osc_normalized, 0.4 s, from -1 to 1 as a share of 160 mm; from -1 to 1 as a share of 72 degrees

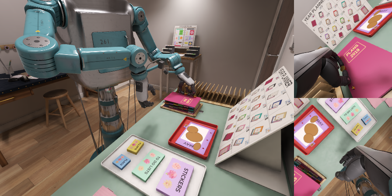R 389 3 131, -15 77 -62, 12 -61 -79, 30, tips 15 24 125, 21 70 126, 4 69 126. L 409 283 52, 0 -1 -100, -99 -13 1, 9, tips 18 -29 107, 18 -63 108, 6 -43 74. Base. Camera 794 -447 427, -63 64 -44, 72 69 -2

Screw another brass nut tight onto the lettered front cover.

[0.000, 0.000, 0.000, 0.000, 0.000, 0.000, 0.37, 0.000, 0.000, 0.000, 0.000, 0.000, 0.000, 0.000, 0.000, 0.000, -0.011, 0.000, 0.005, 0.000, -0.002, 0.498, 0.89, -0.002, -0.012, -0.010, 0.000, 0.024, -0.011, 0.000, 0.000, 0.000, 0.000, 0.000, 0.000]
